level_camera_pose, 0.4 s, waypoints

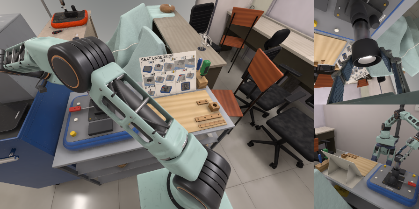R -366 458 516, 34 77 55, -86 0 52, 70. Base. Camera 770, 0 78 62, 100 0 0
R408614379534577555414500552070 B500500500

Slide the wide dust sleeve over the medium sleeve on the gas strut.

R408645379533577555414500552062
